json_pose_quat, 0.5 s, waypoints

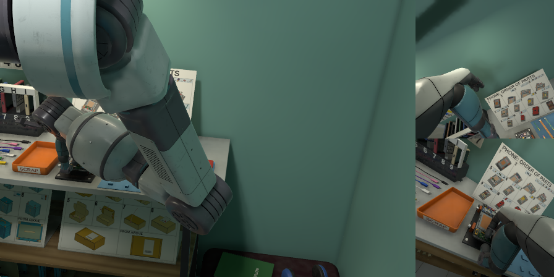R 529 0 38, 0 0 -100, 98 -18 0, 8, tips 24 38 133, 26 78 135, 9 54 92. L 726 -4 509, 0 0 -100, -100 0 0, 119, tips 22 14 152, 30 -130 154, 6 -130 154. Camera -634 -375 707, 91 -1 -42, 2 -100 7
{"right": {"position": [0.529, 0.000, 0.038], "rotation": [0.001, 0.768, 0.640, -0.001], "gripper": 0.008, "thumb": [0.024, 0.038, 0.133], "index": [0.026, 0.078, 0.135], "middle": [0.009, 0.054, 0.092]}, "left": {"position": [0.726, -0.004, 0.509], "rotation": [0.003, 0.706, -0.708, 0.000], "gripper": 0.119, "thumb": [0.022, 0.014, 0.152], "index": [0.030, -0.130, 0.154], "middle": [0.006, -0.130, 0.154]}}

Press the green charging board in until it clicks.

{"right": {"position": [0.529, 0.000, 0.021], "rotation": [0.001, 0.769, 0.640, -0.002], "gripper": 0.007, "thumb": [0.025, 0.039, 0.133], "index": [0.026, 0.079, 0.136], "middle": [0.009, 0.054, 0.093]}}
